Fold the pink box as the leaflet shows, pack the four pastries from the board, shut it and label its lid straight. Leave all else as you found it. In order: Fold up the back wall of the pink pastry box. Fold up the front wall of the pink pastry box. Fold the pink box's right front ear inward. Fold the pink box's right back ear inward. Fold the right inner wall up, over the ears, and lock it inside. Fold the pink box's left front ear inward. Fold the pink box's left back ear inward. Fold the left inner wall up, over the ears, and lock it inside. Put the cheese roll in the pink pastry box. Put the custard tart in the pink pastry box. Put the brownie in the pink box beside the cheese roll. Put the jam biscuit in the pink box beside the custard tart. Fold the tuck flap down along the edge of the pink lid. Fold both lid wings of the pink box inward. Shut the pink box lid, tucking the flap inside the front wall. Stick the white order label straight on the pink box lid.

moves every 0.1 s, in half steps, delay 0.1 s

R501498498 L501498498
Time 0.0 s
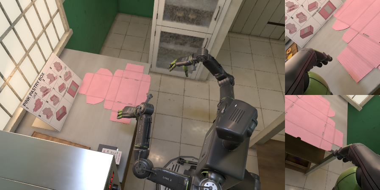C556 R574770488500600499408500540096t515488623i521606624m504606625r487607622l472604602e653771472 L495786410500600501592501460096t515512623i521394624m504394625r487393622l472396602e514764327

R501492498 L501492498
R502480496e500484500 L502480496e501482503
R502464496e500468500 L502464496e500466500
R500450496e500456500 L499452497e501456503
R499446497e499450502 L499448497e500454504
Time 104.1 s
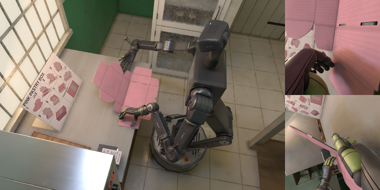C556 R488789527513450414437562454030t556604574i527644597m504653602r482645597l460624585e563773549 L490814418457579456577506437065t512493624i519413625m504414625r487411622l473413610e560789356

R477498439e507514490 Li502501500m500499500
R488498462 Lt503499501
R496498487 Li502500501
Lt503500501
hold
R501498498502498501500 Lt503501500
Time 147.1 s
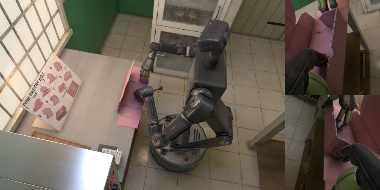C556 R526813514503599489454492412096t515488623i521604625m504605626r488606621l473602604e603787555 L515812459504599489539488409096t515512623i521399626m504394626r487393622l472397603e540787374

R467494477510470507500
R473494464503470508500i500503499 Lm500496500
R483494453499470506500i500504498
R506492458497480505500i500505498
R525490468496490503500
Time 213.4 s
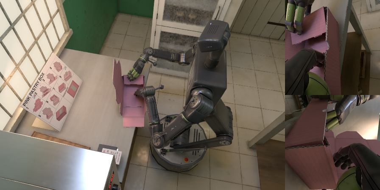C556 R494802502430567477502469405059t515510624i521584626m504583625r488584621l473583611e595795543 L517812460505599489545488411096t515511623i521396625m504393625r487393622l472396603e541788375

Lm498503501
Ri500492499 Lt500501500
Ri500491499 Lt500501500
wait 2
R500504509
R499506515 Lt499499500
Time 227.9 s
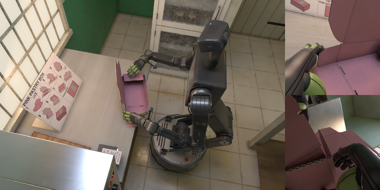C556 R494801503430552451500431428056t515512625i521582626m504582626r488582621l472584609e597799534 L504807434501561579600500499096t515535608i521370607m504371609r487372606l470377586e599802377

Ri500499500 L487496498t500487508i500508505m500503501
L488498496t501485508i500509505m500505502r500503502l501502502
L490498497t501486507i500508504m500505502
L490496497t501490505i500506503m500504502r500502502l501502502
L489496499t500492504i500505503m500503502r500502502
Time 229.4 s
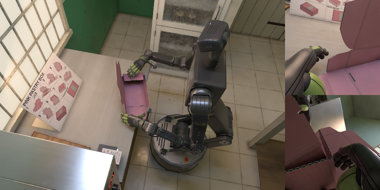C556 R494801502430552451500431428055t515512625i521582625m504582626r488582621l472584609e597799535 L503806425499566575600502500096t515528614i521379614m504378616r487378612l472382591e598801370

L585498509479520501500t500502499
Ri500500501 L571498523478526500500t500502499i500498499m500498498r500498498l499498498
L545500530479528498500t500502499i500498499l500499499
L523502534479530498500i500498498m500498498r500498499l500499499
L511504537479532498500t500502498i500498498m500498498l500499499e435508496
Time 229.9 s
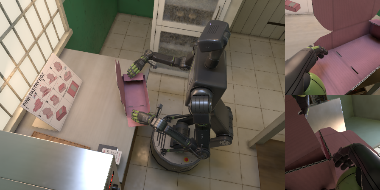C556 R494801503430552451500431428055t515512625i521582625m504582626r488582621l472584609e598799535 L520806431514580559597500476096t515531612i521376613m504376613r487375609l471379589e599798363

L508502538480532499500i500498498m500498498r500498499
L507502539481530497500t500502497i500498498m500498498r500498498l499498498
L507502539481530497500i500498498m500498498r500498498l499498498
L507502539480532499500t500502498m500498499r500498498
L508502538480532499500t500502498i500498498m500497498r500498498l500498498
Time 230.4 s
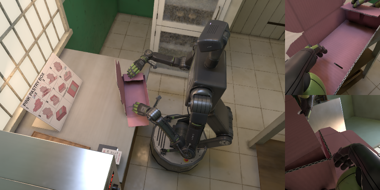C556 R494801503430552451500431428056t515512625i521582626m504582626r488582621l472584609e598799534 L522808441530589535586491450096t515534609i521373609m504373610r487372607l470377586e579799366

L510504539480530499500m500498499
L510506539480530499500
L506514528483524498500
L502526514487514500500t500498502i500502502m500503502r500502502l500501501
L498522504491508500500t500497503i500501501m500501501
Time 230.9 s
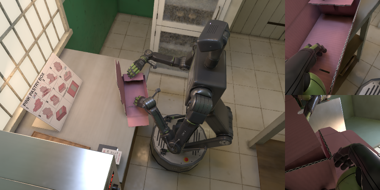C556 R494801503430552451500431428056t515512625i521582626m504582626r488582621l472584609e598799534 L524812448536593512572480434096t515535608i521372608m504371610r488370605l470377586e564799373

L496510498496508500500t500491506i499504502m500503501r500505505l501503503
L495508497496510498500t501488507i499506503m500504502r499506505l501502503
L493506501496512498500t500494504i500503502m500502501
L493506501496512498500t500499500i500499500
L493506501496512498500t500501499m500499500
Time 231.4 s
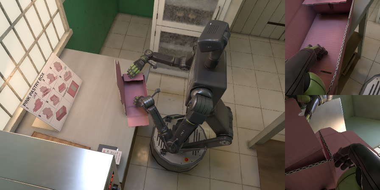C556 R494801502430552451500431428056t515512625i521582626m504582626r488582621l472584609e597799534 L522812447533594506567481428096t515528613i521377611m504375611r488376610l471381591e561798372

L493506501497512496500t500500501i500499500m500500501r499502502l500501501
L491504500497512496500t500499501
L492504498497512496500r499501502
L493504501497512496500t499498501i500502501m500501501r499501502l500501501
L493504501496512498500
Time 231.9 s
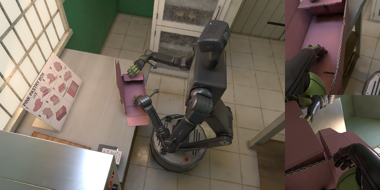C556 R494801503430552451500431428056t515511625i521582626m504582626r488582621l472584609e598799535 L519812447532595501559481421096t516528613i521376611m504375613r488379613l471382592e556796373

L493504501497512496500
R500500500 L493502501497512496500m500501500
Rt501501499i500499499 L492502503497512496500t500499501
L492502503499512497500
L494500504498510499500r499499500l500501501
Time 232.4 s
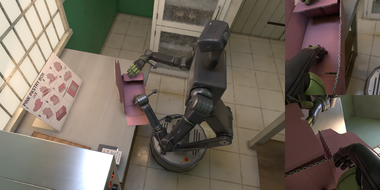C556 R494801503430552451500431428056t514511624i521582625m504582626r488582621l472584609e598799535 L517811448531595497550481416096t516527614i521377612m504376613r488381614l471383592e552795374

L495500502496510498500t499498501i500501501m500501501r499500500
L495500502498510499500i500502502r499501501l500502502
Ri500499501 L494500504499510497500t499497502m500502502
Rt502502501 L494500504499510497500i500502502r500501501
L496502504496510498500t500497501i500502501m500502501l500501501
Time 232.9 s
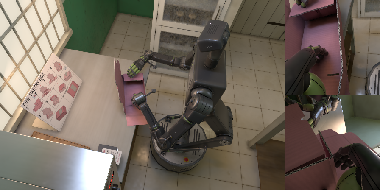C556 R494801503430552451500431428056t514511624i521582625m504582626r488582621l472584609e598799535 L515811448530595492542479412096t515525615i521379614m504378615r488383615l472385594e548793375

L496502504496508498500t500496501i500502501m500502501r500501501l500502501
L497504505497508496500t500496501i500502501m500502501l500502502
L497504505497510496500
L498504504497510496500t499498501i500502501m500501501r499499500l500501501
Rt502501500 L498506504497510496500t499497502i500502501m500502501r499499500
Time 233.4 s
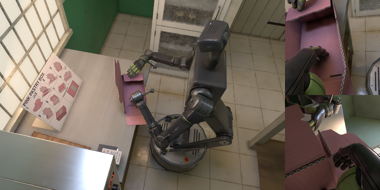C556 R494801503430552451500431427056t515512625i521582626m504582626r488582621l472584609e597799535 L513811449529595488536478409096t516521617i521382616m504381616r488387617l472387596e545792377

L499506506496510496500t499496503i500502502m500502502r499498500l500501501
Ri501499500 L499506506496508496500t499495503i500503502m500502502r500497500
L500508504496506496500t500494503i500503502m500502502r500497500l500502501
Rt503502500 Lt500492503i500504502m500503502r500497501l500502502
L504508502498502495500t500491502i500504502m500504501r499497501l500502501
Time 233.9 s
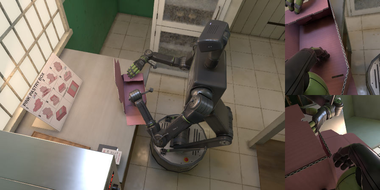C556 R494801503430552451500431427056t515511624i522582626m504582626r488582621l472584609e598799535 L512810450528595485531477408096t516516620i520386618m504384619r488391618l472389598e543791379

Lt500491502i500504502m500504501r499498501l500502501
Ri499499499 Lt500491502i500505502m500504501r499498500l500502502
Lt500493502m500503502
Lt500493502i500504502r499498500
Lt500492502i500504502m500503502r499499501l500502501
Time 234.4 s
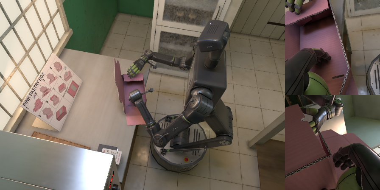C556 R494801503430552451500431427055t515512624i521582625m504582626r488582621l472584609e598799535 L512810450528595486530477407096t515506623i520393621m504389621r488392620l472392600e543791379

Lt500491502i500505502m500503501r499500501l500502501
Ri500500501 Lt500490502i500505502m500504502r499501501l500502502
Lt500488502i500508503m500509503r499503501l500504503
Lt500485503i500509504m500508503r499506501l500505503
Lt501477500i500518503m500517502r499512501l500509505
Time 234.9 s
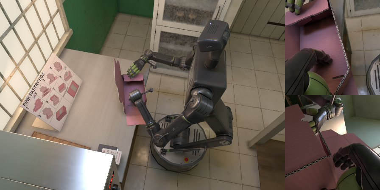C556 R494801503430552451500431427055t515512624i521582626m504582626r488582621l472584609e598799535 L511810450528595486530478407078t515493626i520403626m504398625r488393620l472397603e543791379

Lt501480499i500516501r500515501l500510505
Lt501485498i500512500
Ri501499500 Lt501483494i500513497m500513498r500517501l501510503
Lt501488495i500513497m500515498r499523501l500516502
Rt499499500 Lt500493497i501511497m500515499r499525501l500519501
